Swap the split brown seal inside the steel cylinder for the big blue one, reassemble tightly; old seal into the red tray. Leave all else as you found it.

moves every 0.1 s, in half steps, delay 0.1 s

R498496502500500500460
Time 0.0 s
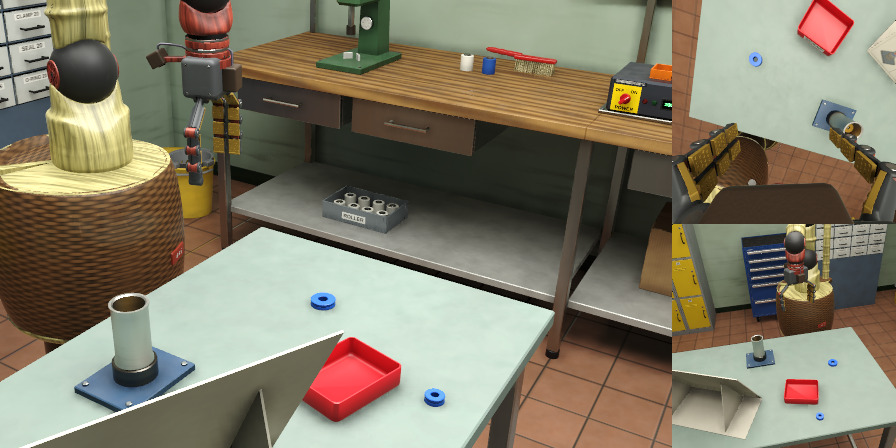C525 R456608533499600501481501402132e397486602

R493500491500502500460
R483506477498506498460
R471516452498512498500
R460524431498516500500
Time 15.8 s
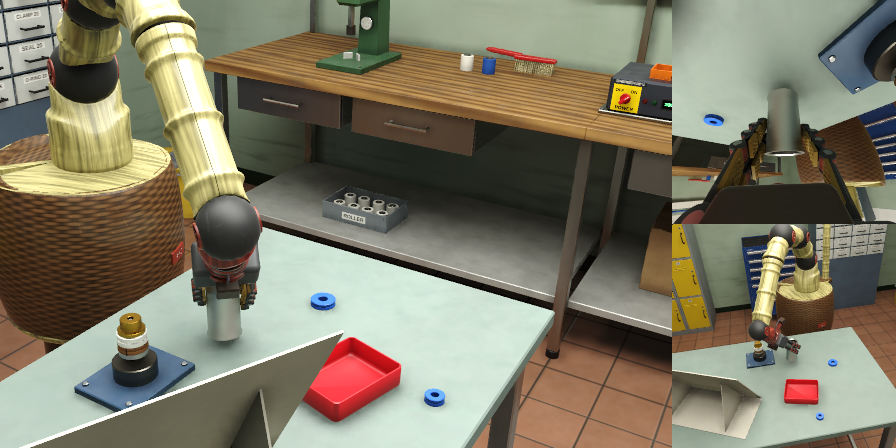C525 R461655516485570569402501479053e429538539

Re511506483
Re511498487
Re511504487
Re511506487
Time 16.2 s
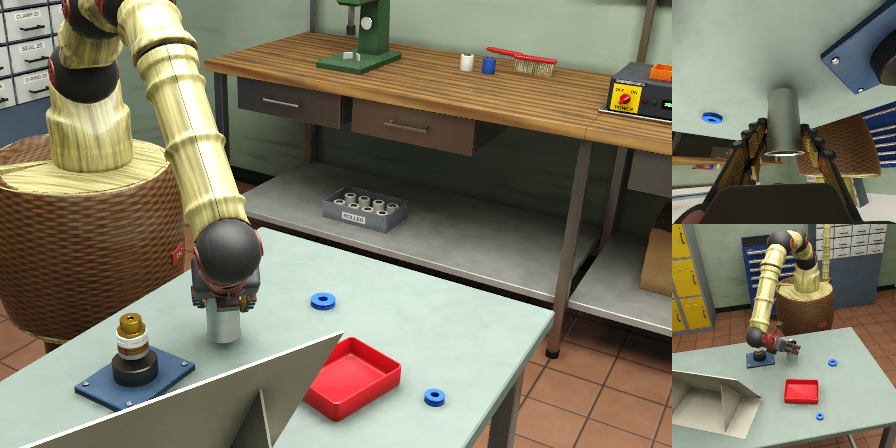C525 R460656517485566573402501479053e430542536

Re511506489
Re511504489
R500494504
Re511504489
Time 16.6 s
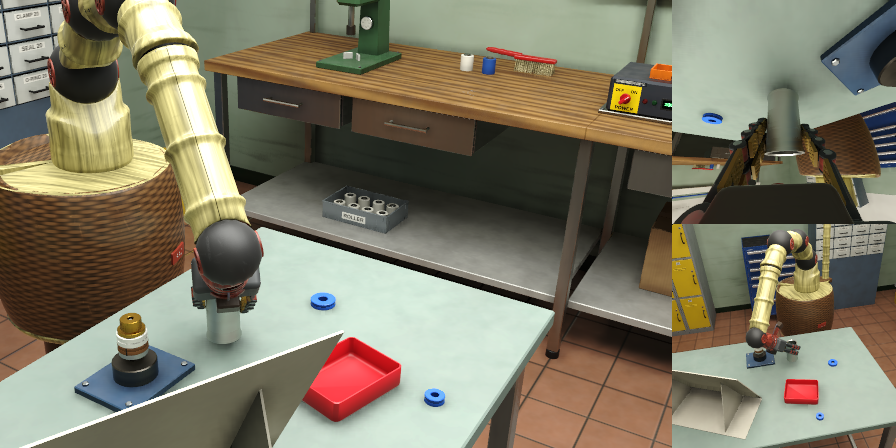C525 R461656516485566573402501479053e430542536

Re511504489
R498496502
hold
R498496502
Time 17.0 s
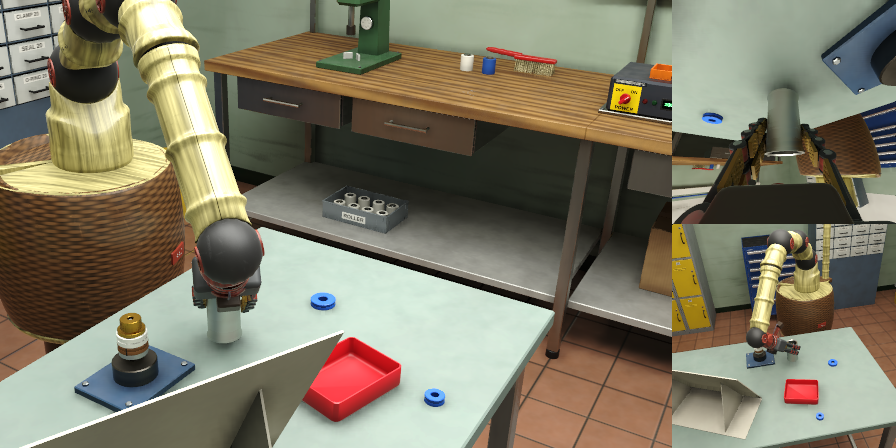C525 R461656517485566573402501479053e431542536

R498502502
R500508502
R500510502
R500506502
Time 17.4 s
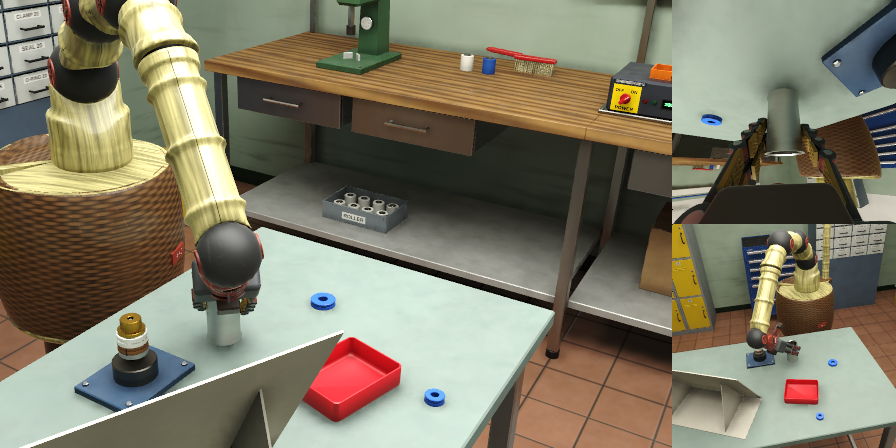C525 R461658517485566573402501479053e431542535

R498502502
R498500504500500500521
hold
hold
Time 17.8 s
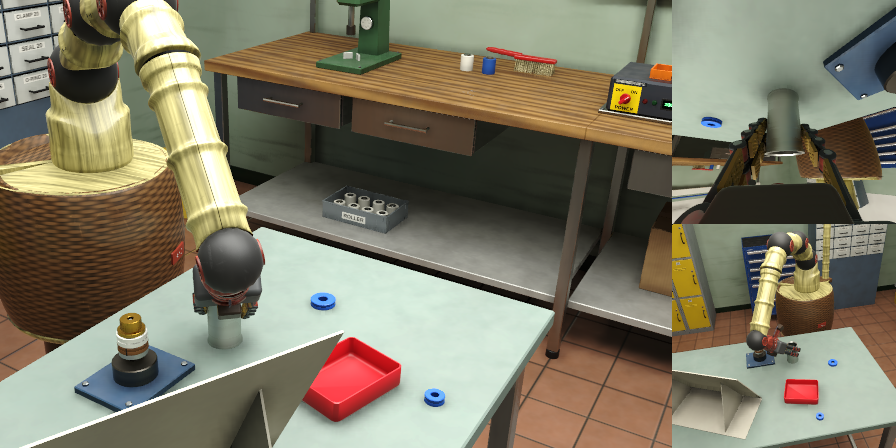C525 R461659516485566574402500479053e431544535

hold
hold
hold
R498496502
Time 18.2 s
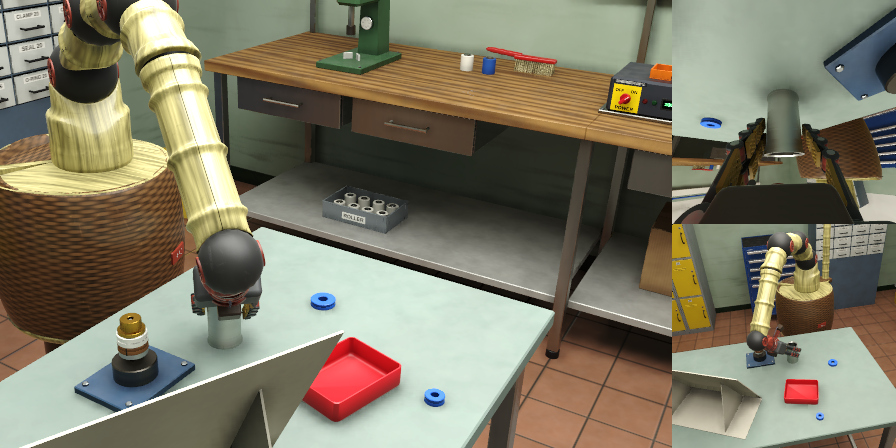C525 R461659517484566574402500479062e431544535

hold
hold
hold
R501484490
R504472474498500500500
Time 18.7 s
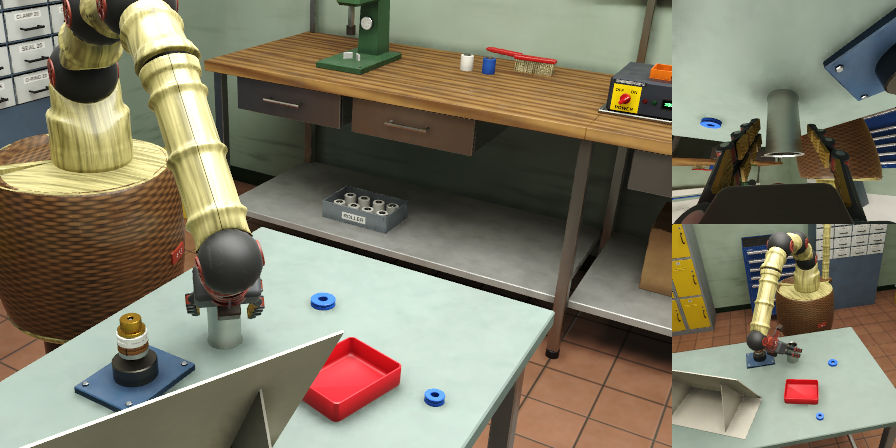C525 R461659516485566574402501479075e431544535

R507460460490500497500
R507456456482504497500
R503450456470528496500
R493450459464554498470
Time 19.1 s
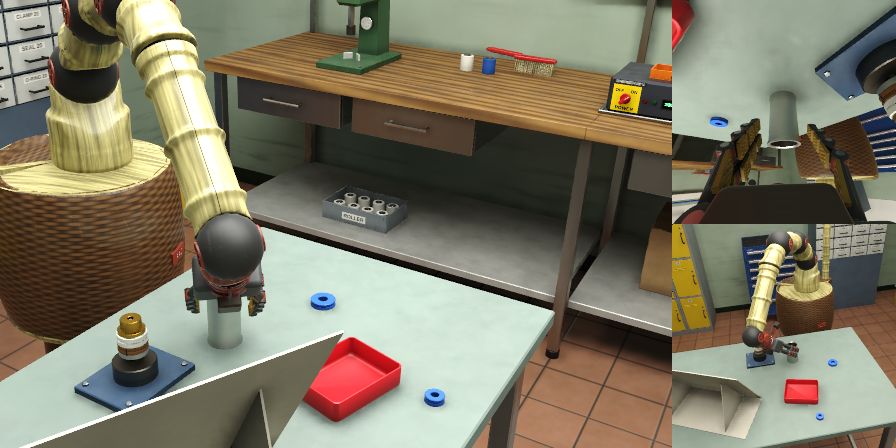C525 R463652508487572568402500481075e427537537

R477450460460578501500
R464454464460592505500
R456460465461598511500
R450466469465600520500
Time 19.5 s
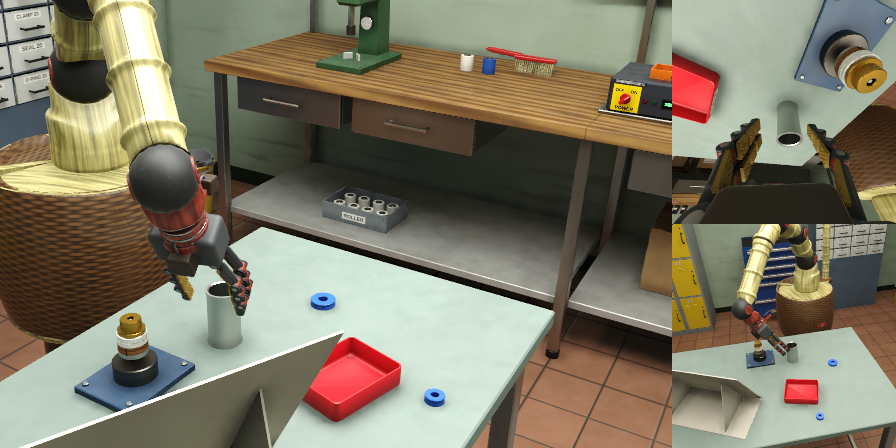C525 R458643499517589543408500538075e411514549

R446472472470598526500
R444476474474598530500
R443482478480592533500
R443486480486588535500
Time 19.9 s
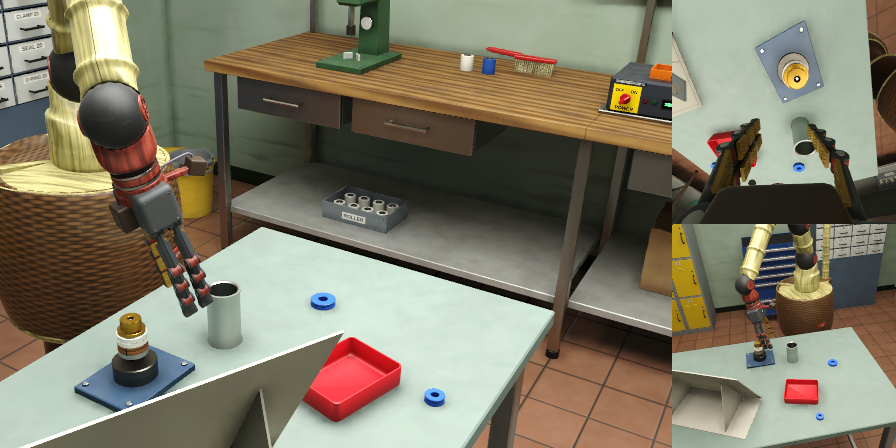C525 R448639494520597513447499585075e405504560

R441494480494588532500
R439504482498594524500
R449514487501598514500
R466518494502598506500
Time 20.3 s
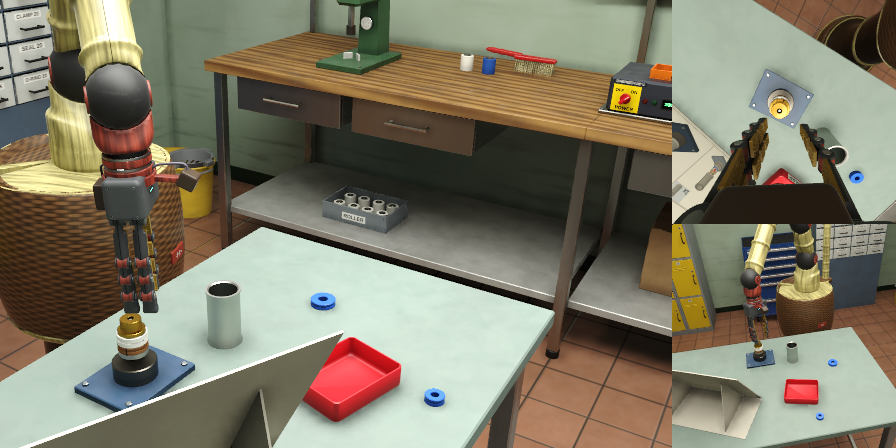C525 R435638489502600500519500598045e403501564

R484514499502570502500
R494504504500532502500
hold
hold
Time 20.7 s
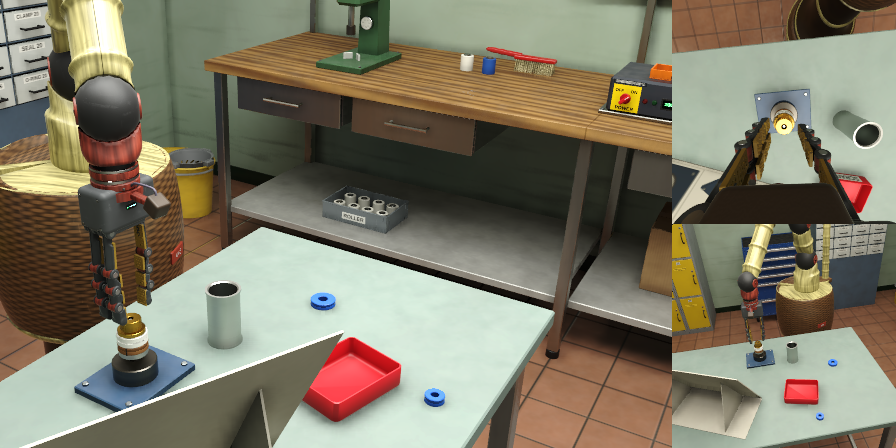C525 R432641489500600500556499583045e403502563

hold
hold
R498512500
R498526500500500500474
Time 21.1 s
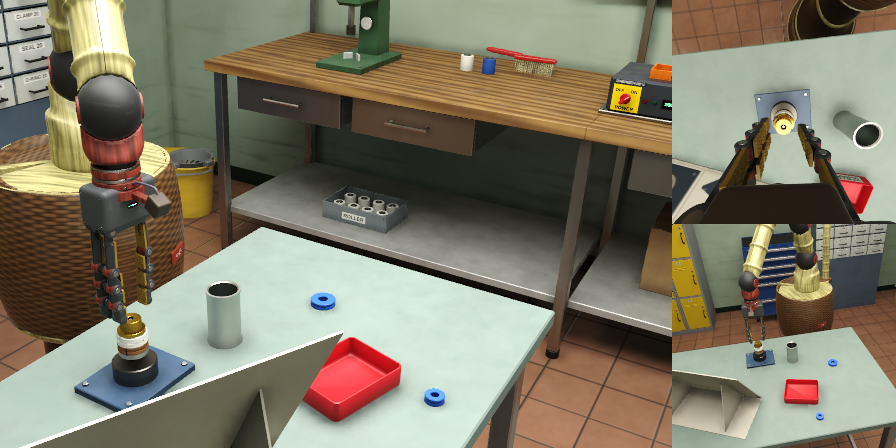C525 R432641489500600500556500583045e403502562

R498532502
R498522500
R498510504
hold
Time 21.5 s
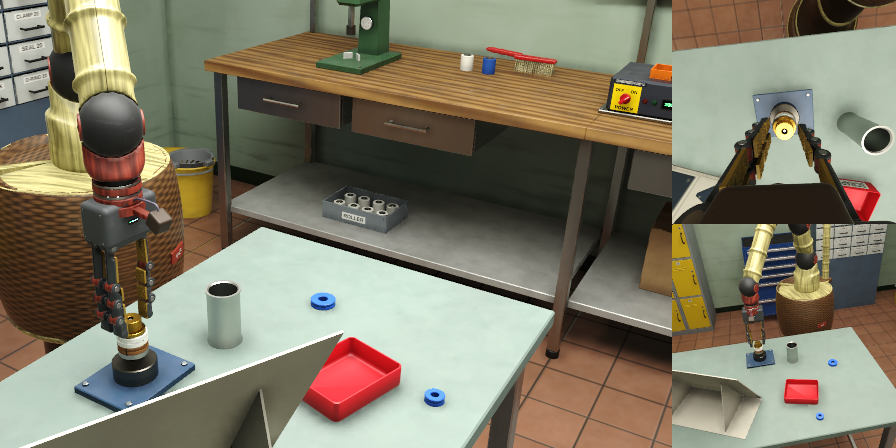C525 R432647488500600500556500583045e404504560

hold
hold
hold
hold
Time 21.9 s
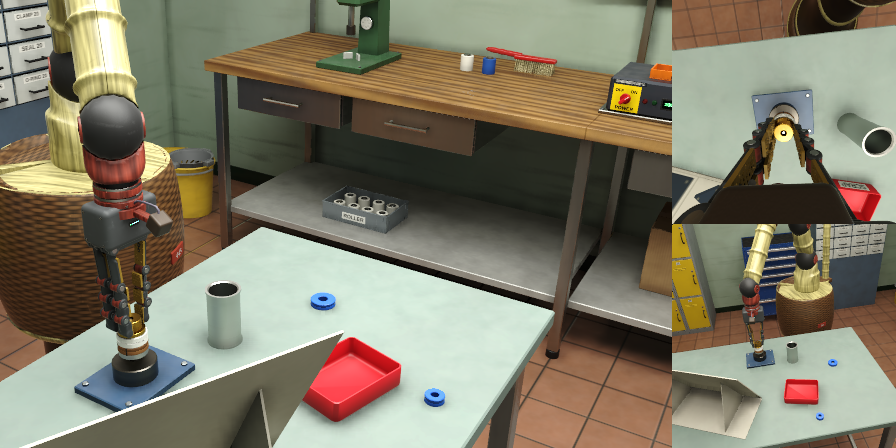C525 R432647489500600500556500583029e404505560

R498496500500484500500
R498496500500464500500
R498496500500430500500
R498496500500402500500
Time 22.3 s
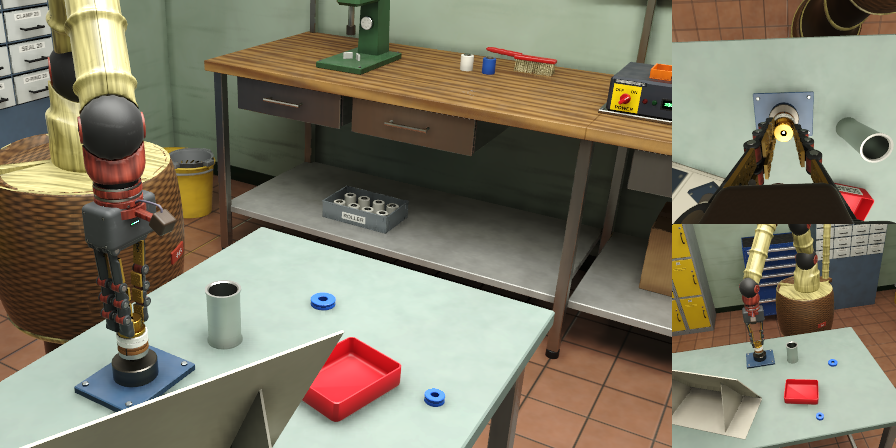C525 R432647489500600500542500591028e405505559

R498496500500388500500
R498496500500384500500
R498496500500382500500
R498496500500382500500
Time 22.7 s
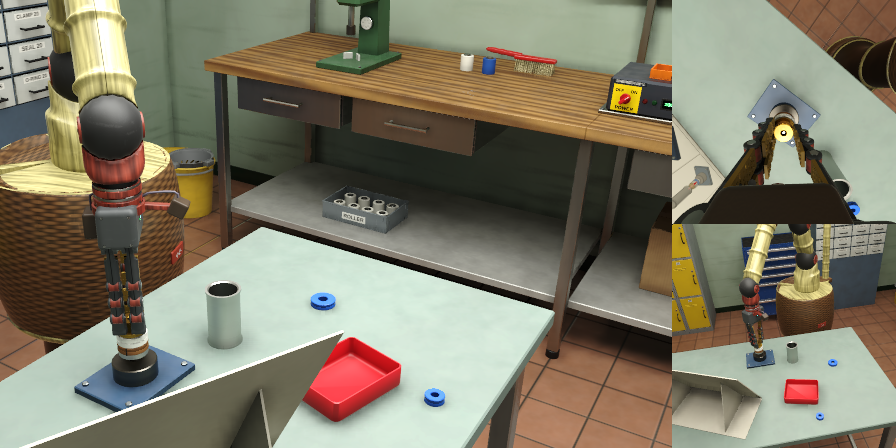C525 R432647489500600500475500597028e404505560

R498496500498384500500
R500496500498384500500
R500496500498384500500
R500496500498382500500
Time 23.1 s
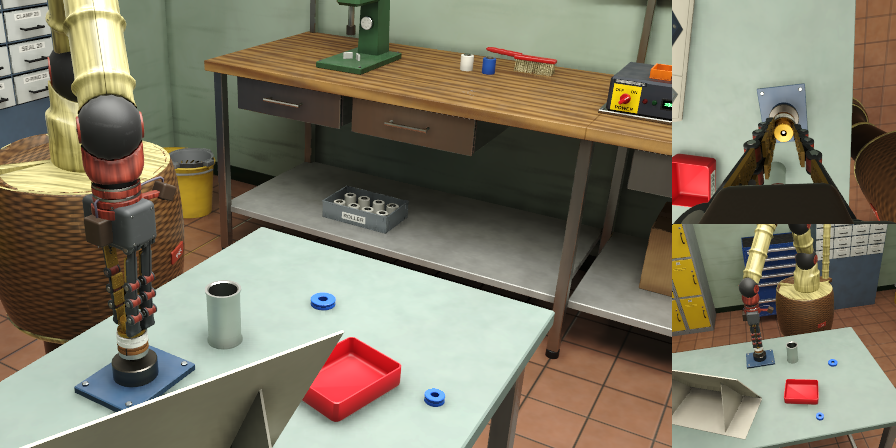C525 R431647489500600500408500539028e404505560

R500496502498382500500
R500496502498384502500
R500496502498384502500
R500496502500384502500
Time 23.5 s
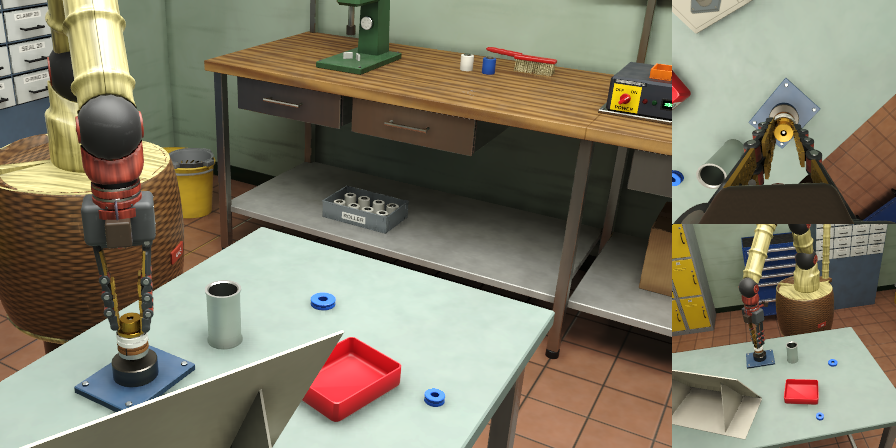C525 R431647489500600500409500459028e404505560

R498496502500382502500
R498498502498384500500
R498498502498384500500
R498498502498384500500
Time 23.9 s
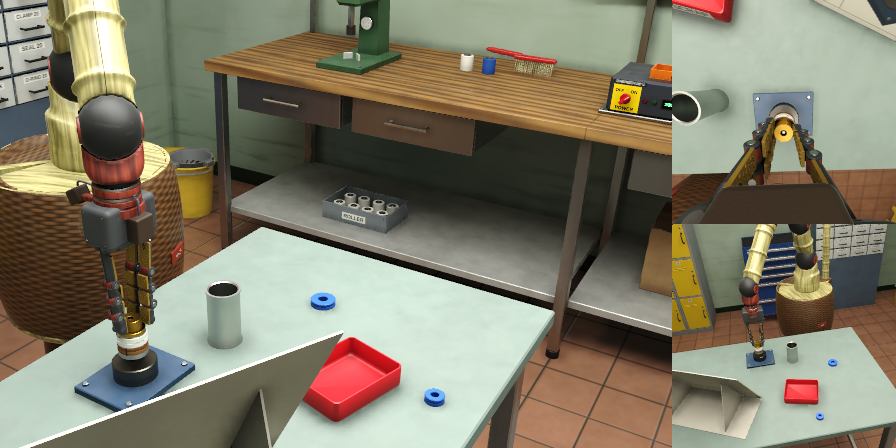C525 R432647489500600501459501409028e404505560

R498498502498384502500
R498498502498386502500
R498498502498384502500
R498498502498384500500
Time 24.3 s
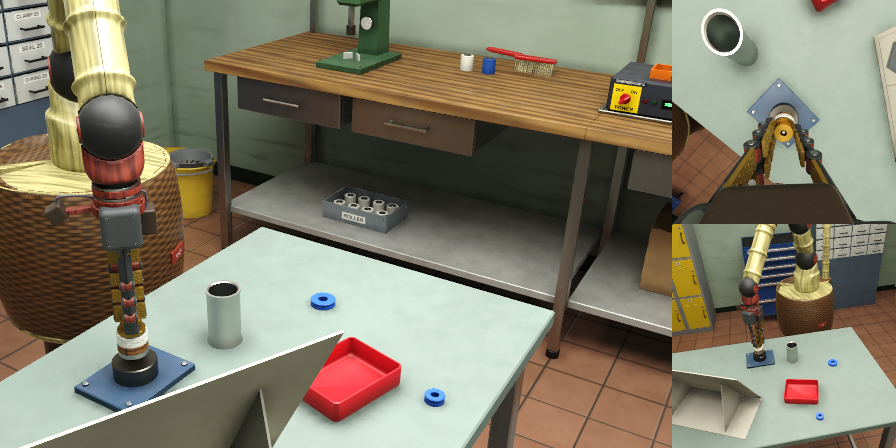C525 R432647489500600501547501412028e404505560

R498498502498384500500
R498498502498384500510
R498498502498384500509
R498498502498392500500
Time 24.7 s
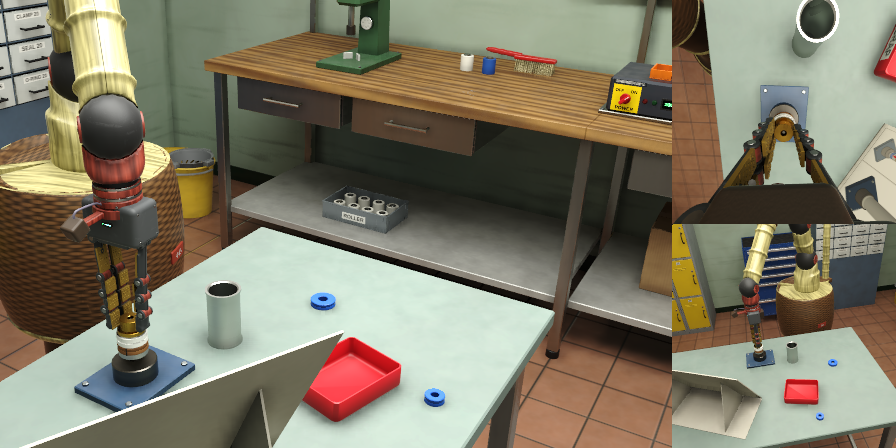C525 R432647489500600501597500475028e404505560

R498498502498430500500
hold
hold
R498496502500500500500
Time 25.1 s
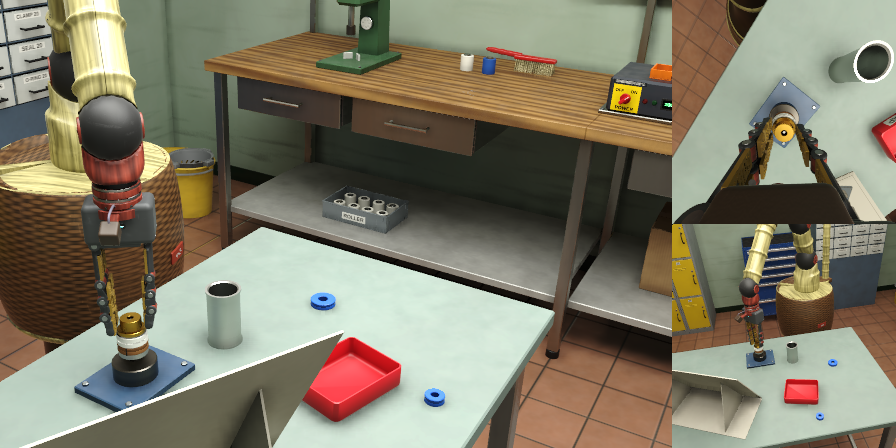C525 R432648489500600500599500516037e404505560

R498496502
hold
hold
hold
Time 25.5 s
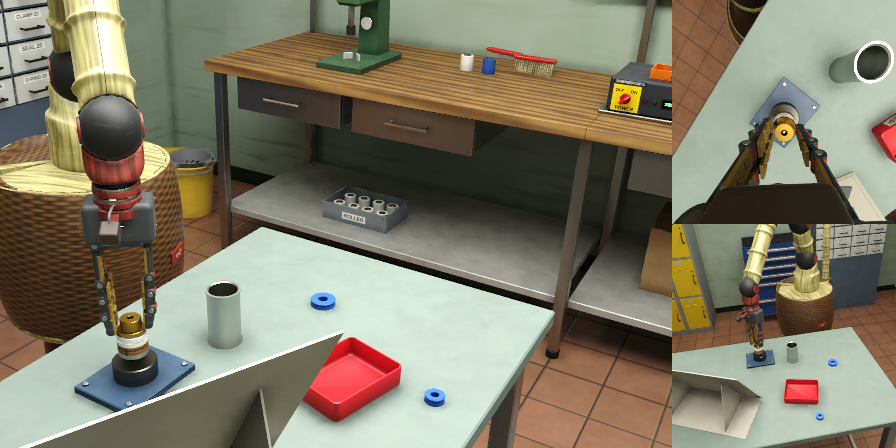C525 R431647489500600500599500516037e404505560

hold
R498496504
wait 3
R498494502500516500500
R498494502500536500500
R498494502500568500500
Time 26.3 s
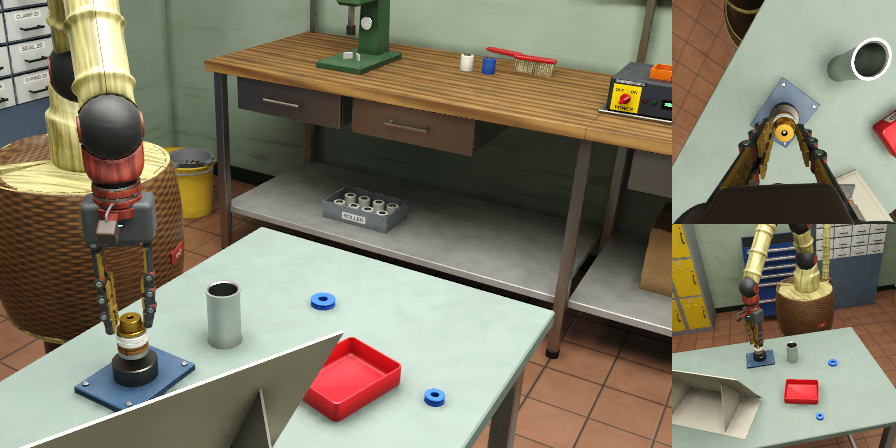C525 R431647489500600500600500509037e404505560

R498496504500596500500
R500498502500612500500
R500498502500616498500
R498496502500616498500
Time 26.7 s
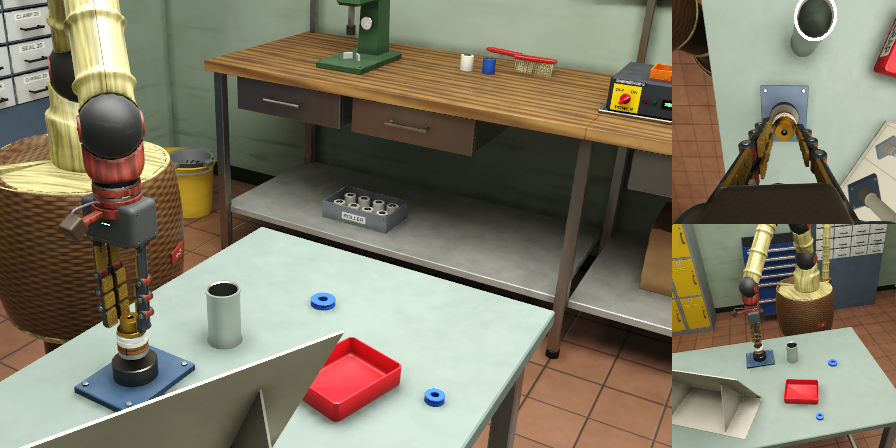C525 R432647489500600501577500436037e404505560

R498496504500616500500
R498496504500616500500
R498498502500614500500
R498496502500614500500
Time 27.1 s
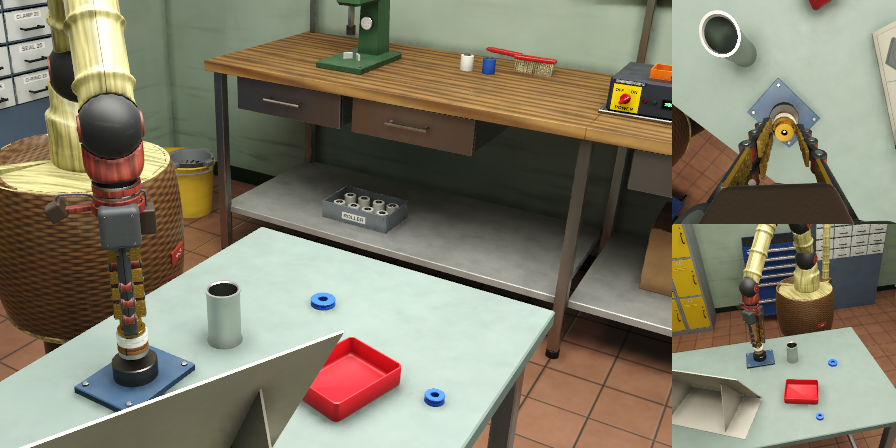C525 R431647489500600500516500401037e404505560

R498496502500616500500
R500496502500616500500
R498496502500616498500
R498498504500614498500
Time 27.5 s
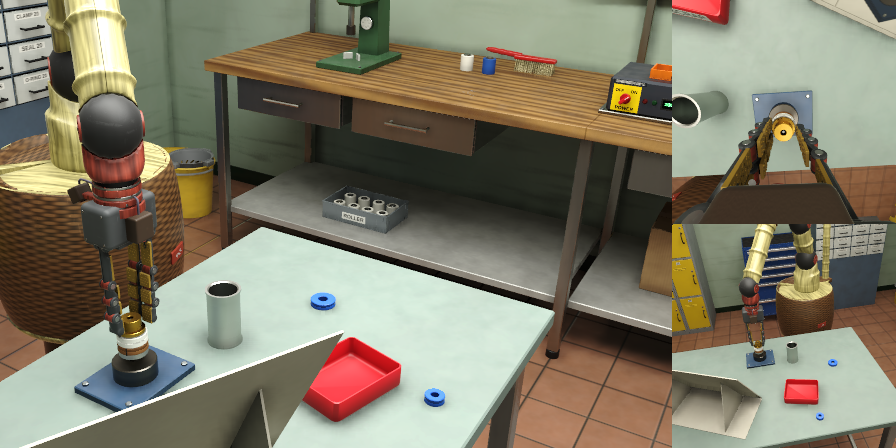C525 R432647489500600500431500428037e404505560

R498498504500614500500
R498496504500616500500
R500496502500616500500
R498496502500616498500
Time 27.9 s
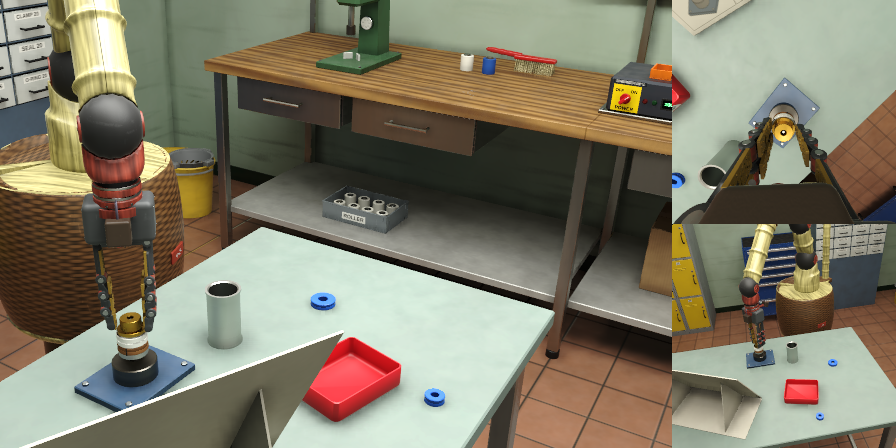C525 R431647489500600500400500501037e404505560

R498496502500616498500
R498496504500616500500
R498496504500614500500
R500498502500614500500
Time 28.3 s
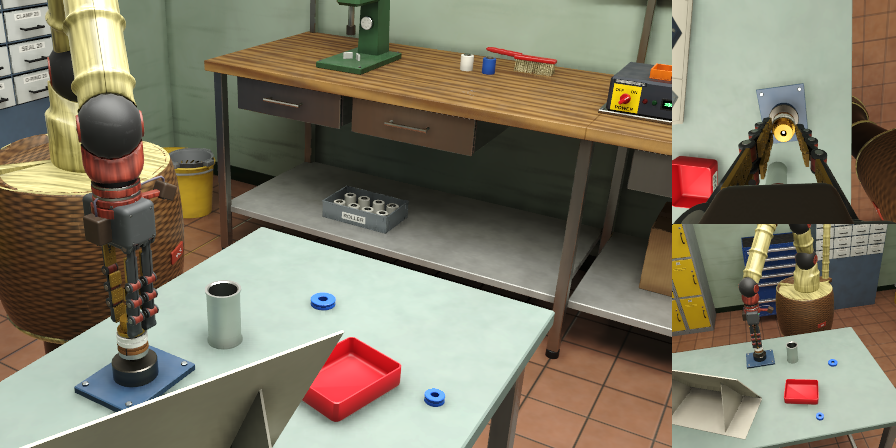C525 R431647489500600500426499567037e404505560

R498496502500616498500
R498496502500616498500
R498496504498616500500
R500496504500614500500
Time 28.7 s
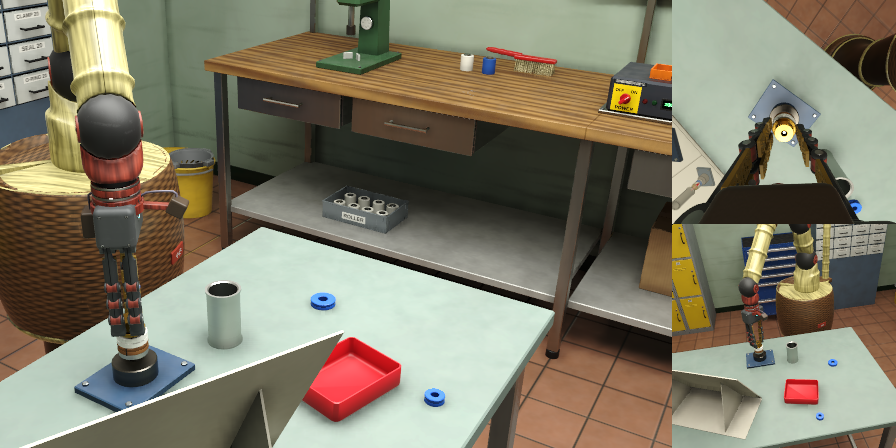C525 R431647489500600501498499600037e404505560

R500496502500606500500
R498496500500570500500
Re505494490
hold
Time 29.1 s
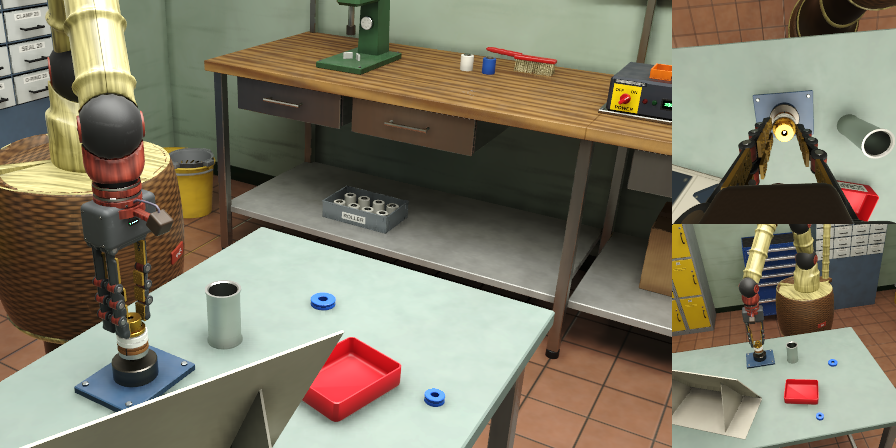C525 R431647489500600501556500583037e404505560

R500498504500500500482
hold
hold
R498496502
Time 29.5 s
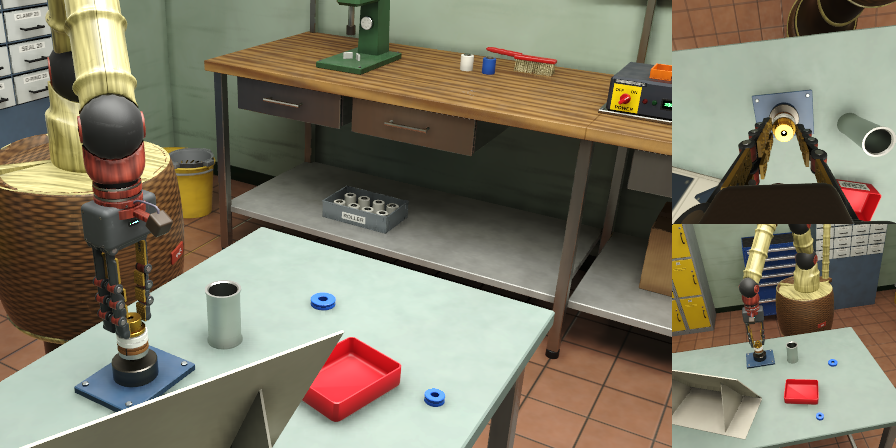C525 R432647489500600501556500583037e404505560

hold
hold
hold
hold
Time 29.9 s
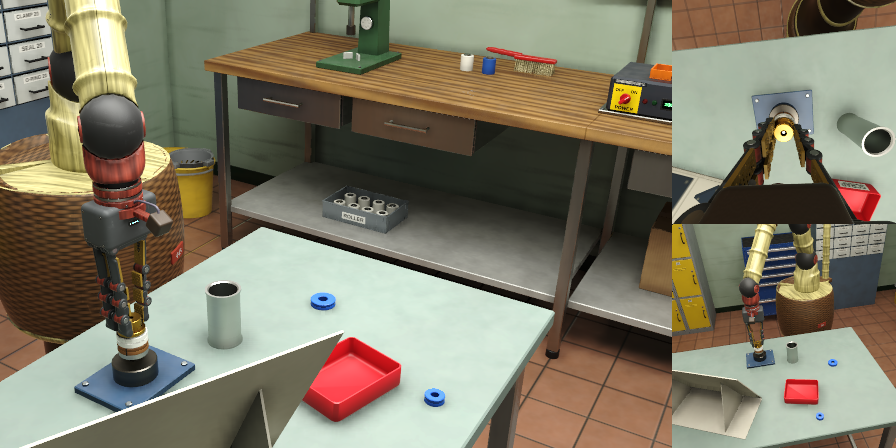C525 R432647489500600501556500583029e404505560

R498496502498498500500
R498494502498484500500
R498494502498464500500
R498494502498432500500
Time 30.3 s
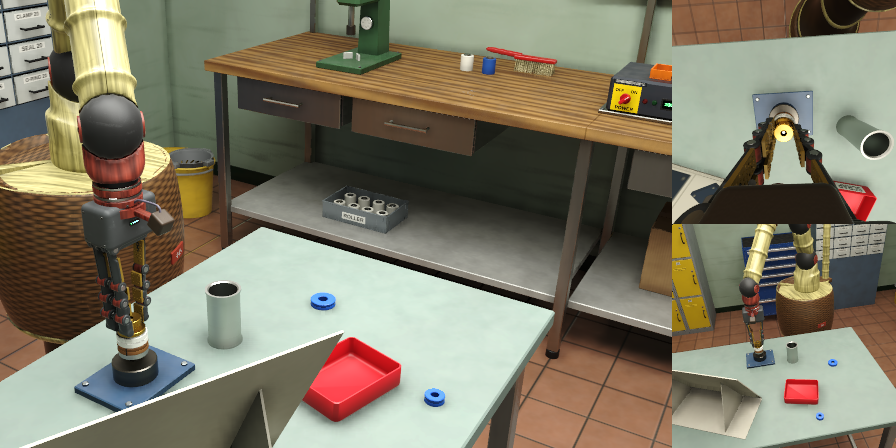C525 R432647489500600500546500589028e404505560

R498494502498404500500
R498494502498388500500
R498494502498384500500
R498494502498384500500
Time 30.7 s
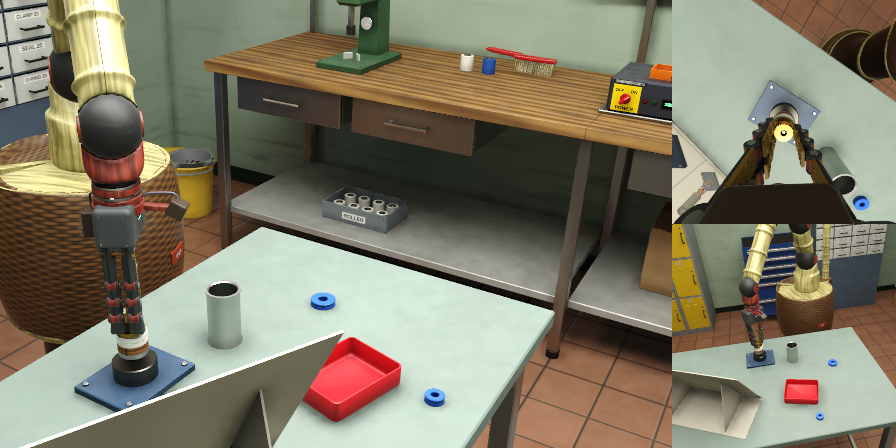C525 R431647489500600501474500597028e404505560

R498494502498386500500
R498494502498386500500
R498494502498384500500
R498496502498384500500
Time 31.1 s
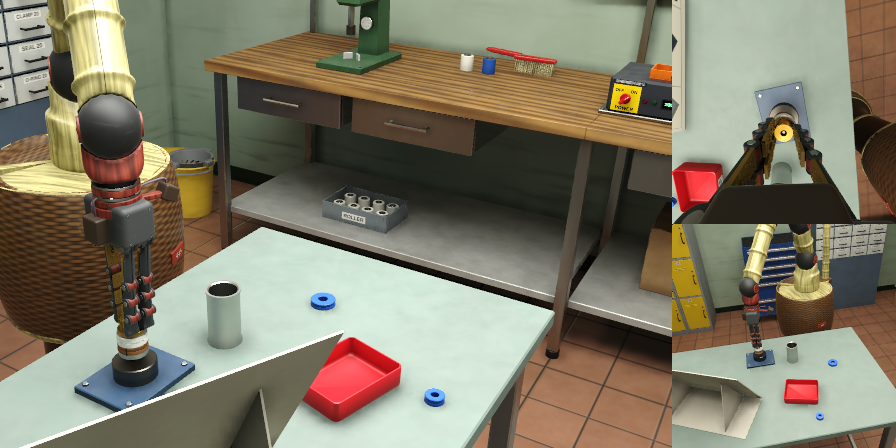C525 R431647489500600500412500548028e404505560

R498496502500384500500
R498496502500384502500
R498496502500384502500
R498496504500384502500
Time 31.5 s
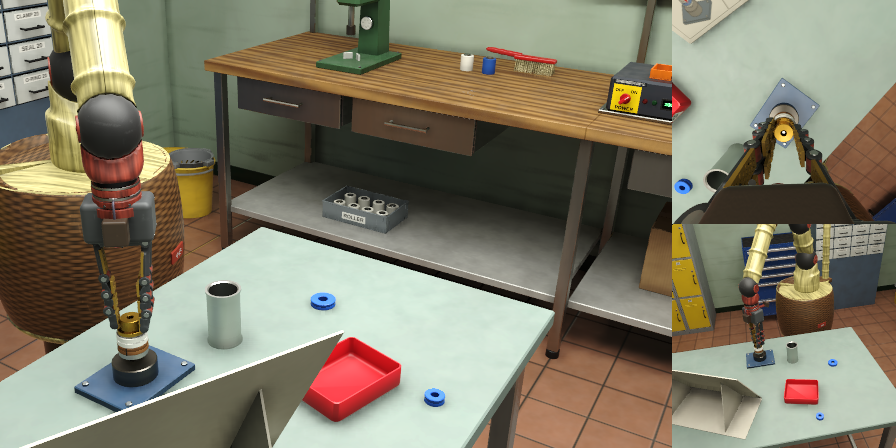C525 R432647489500600500405500468028e404505560

R498496504500384502500
R498496504498384502500
R498496504498386502500
R498496504498386502500
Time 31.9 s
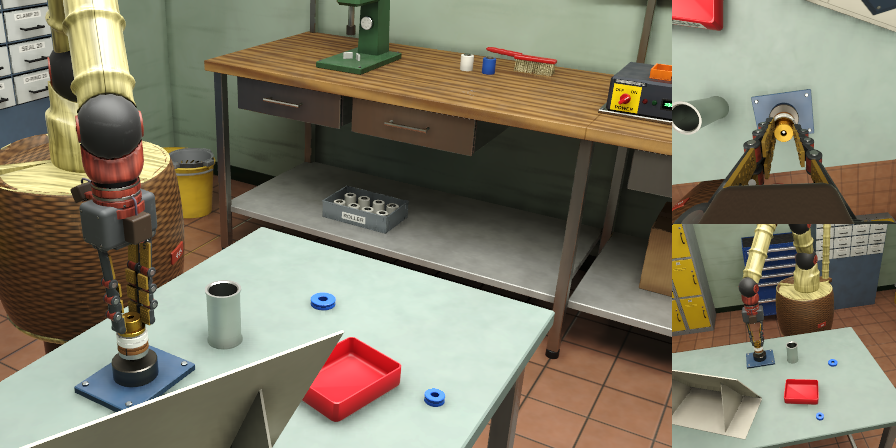C525 R432647489500600500459500409028e404505560

R498496504500384502500
R498496504500384502500
R496496504500384502500
R496496504500384500500
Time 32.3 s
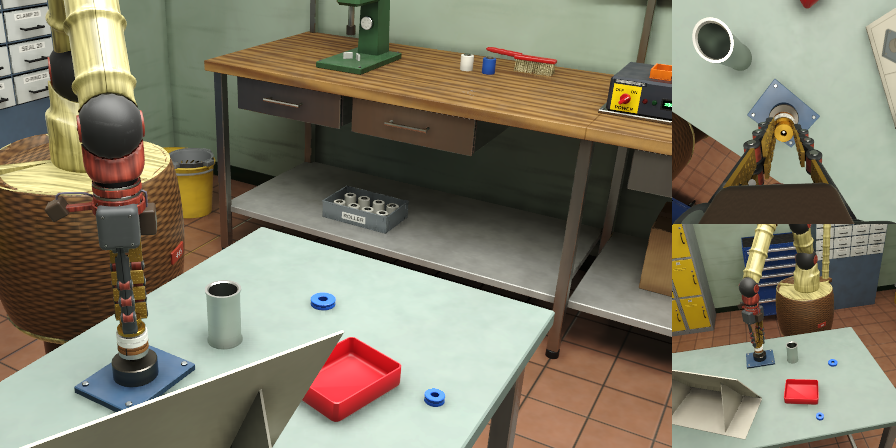C525 R432647489500600500528500404028e404505560

R496496504500384500500
R496496504498384502500
R496496502498384502510
R496496502498386502509
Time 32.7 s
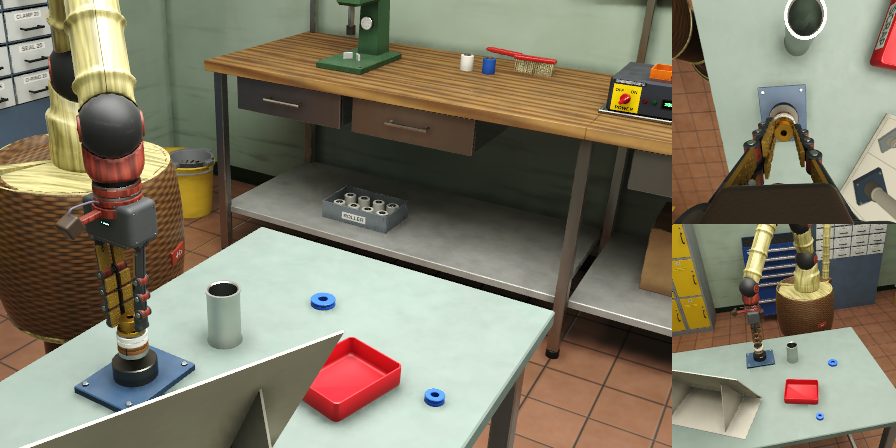C525 R432647489500600500590500456028e404505561

R496496502500392500500
R496496502500430500500
R496496502500472502500
hold
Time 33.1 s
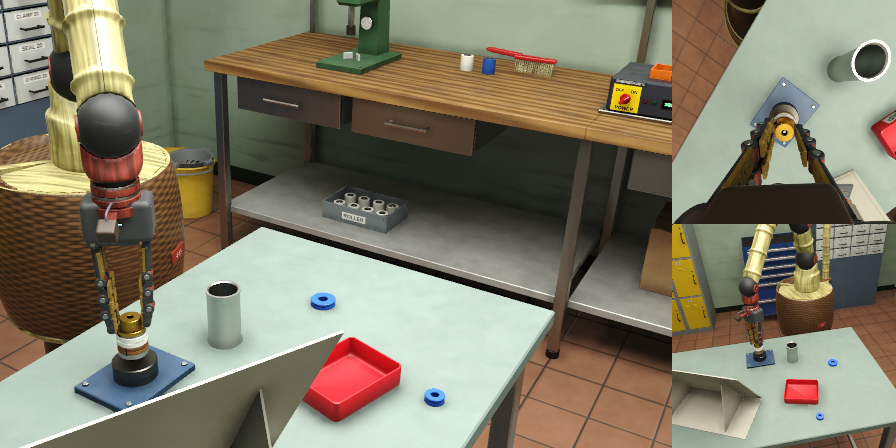C525 R431647489500600500599500516038e404505561

R502496504500500500500
hold
R498498502
hold
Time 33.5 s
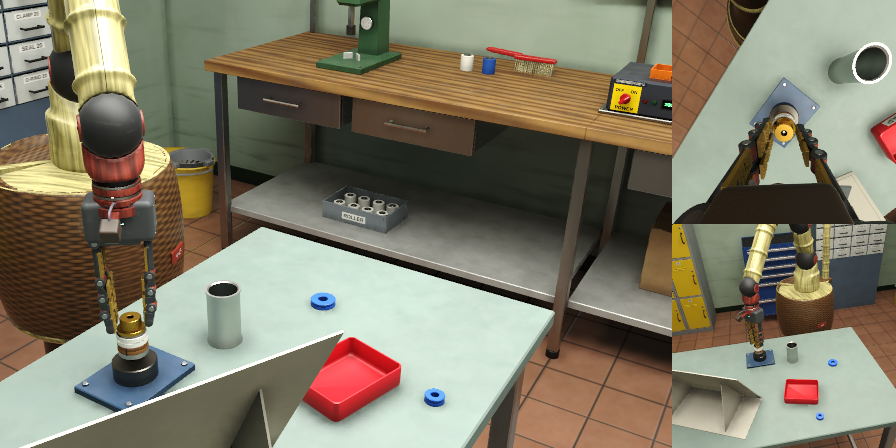C525 R432647489500600500599500516037e404505561

hold
hold
R500496504500516500500
R500494504500536500500
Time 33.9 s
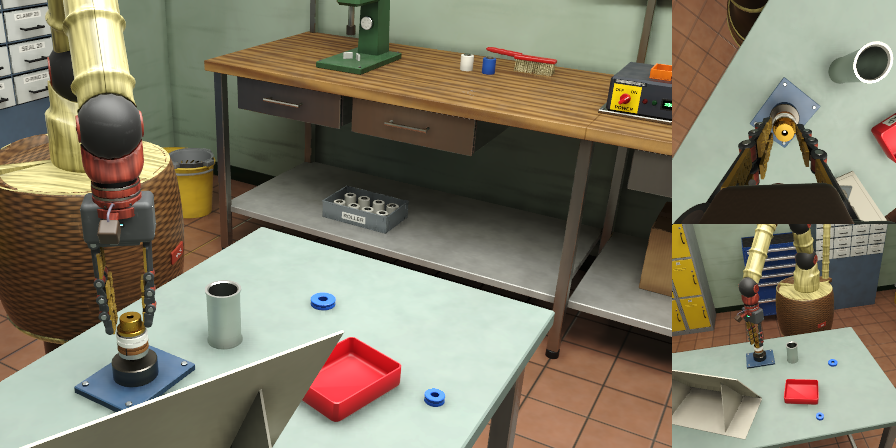C525 R431647489500600500599500515037e404505560

R498494502500568500500
R498496502498596500500
R498498502498612500500
R498496504500616498500
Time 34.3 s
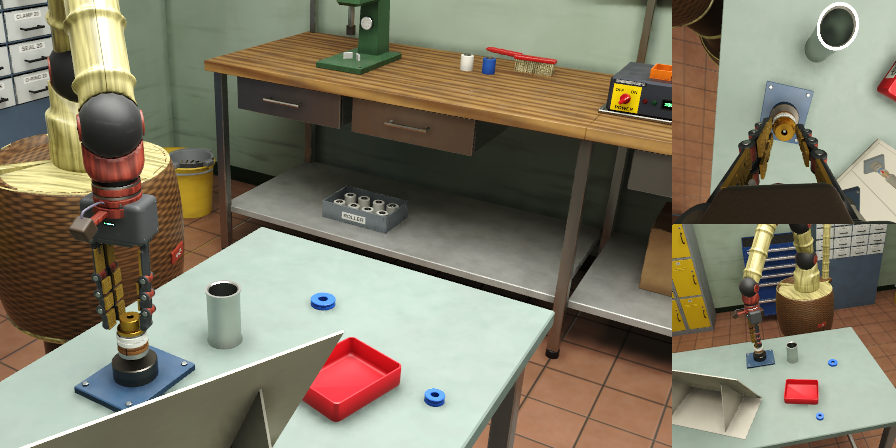C525 R431647489500600500588500453037e404505561

R500496502500616498500
R498496502500616498500
R498496502500614500500
R498496502500614500500
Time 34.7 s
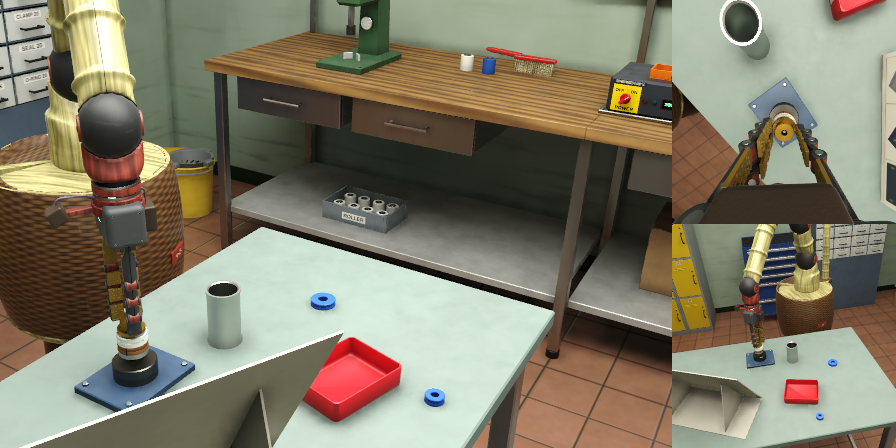C525 R431647489500600500526500403037e404505561

R500496502500616500500
R500496502500616498500
R498496502500616498500
R498496502500616498500
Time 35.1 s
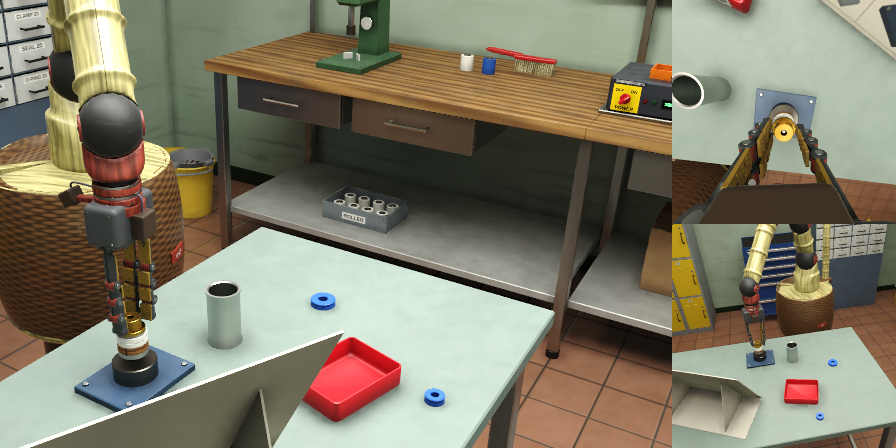C525 R432647489500600500447500415037e404505561

R498496502500616500500
R498496502500614500500
R498496504500614500500
R498496504500616498500
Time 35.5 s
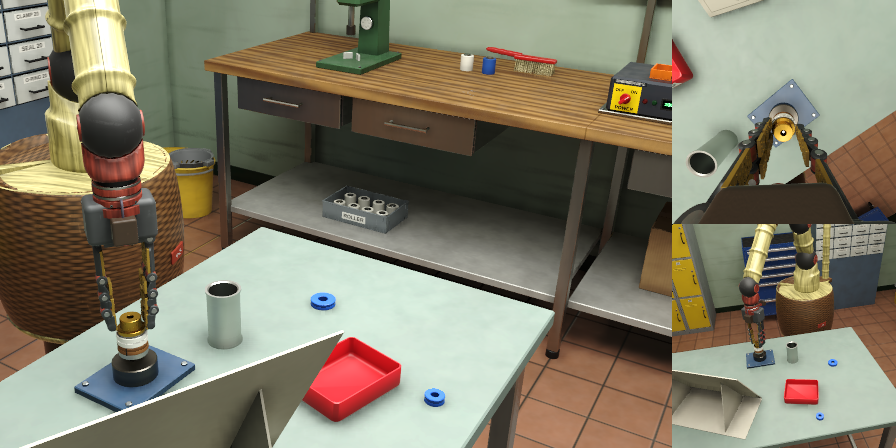C525 R431647489500600500404500471037e404505561

R498496502500616498500
R498498502500616498500
R500498502500614500500
R500496504500614500500
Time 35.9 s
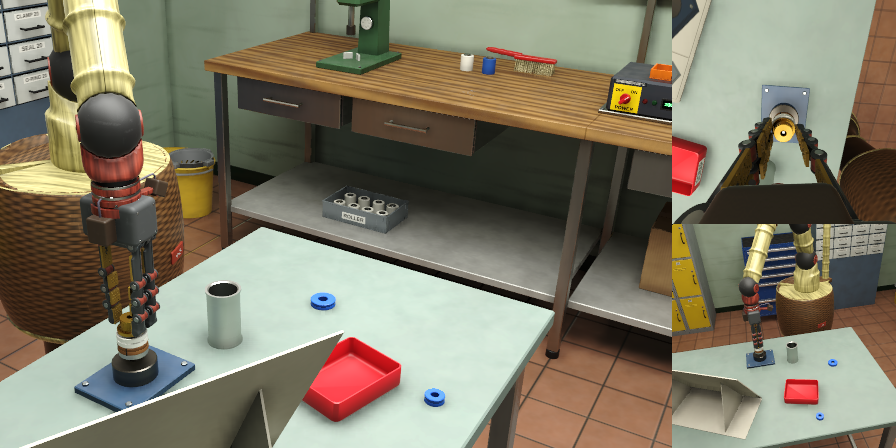C525 R431647489500600500414500550037e404505561

R500496504500616500500
R498496502500616498500
R498496502500614498500
R498496502500614498500
